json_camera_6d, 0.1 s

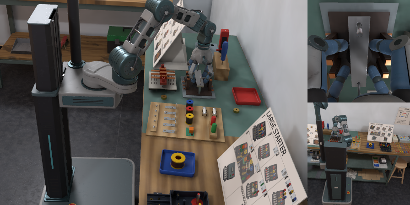R 225 -127 1924, -6 83 55, -71 -43 56, 61, tips 0 -40 158, 41 0 158, 0 40 158, -40 0 158. Base. Camera 1017, 6 -83 -55
{"arm": {"position": [0.225, -0.127, 1.924], "rotation": [-0.704, 0.355, -0.614, -0.707, -0.426, 0.565], "gripper": 0.061, "thumb": [0.000, -0.040, 0.158], "index": [0.041, 0.000, 0.158], "middle": [0.000, 0.040, 0.158], "ring": [-0.040, 0.000, 0.158]}, "base": [0.000, 0.000, 0.000]}

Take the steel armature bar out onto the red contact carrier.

{"arm": {"position": [0.225, -0.127, 1.924], "rotation": [-0.705, 0.356, -0.614, -0.707, -0.425, 0.565], "gripper": 0.059, "thumb": [0.000, -0.037, 0.158], "index": [0.038, 0.000, 0.158], "middle": [0.000, 0.038, 0.158], "ring": [-0.038, 0.000, 0.158]}, "base": [0.000, 0.000, 0.000]}
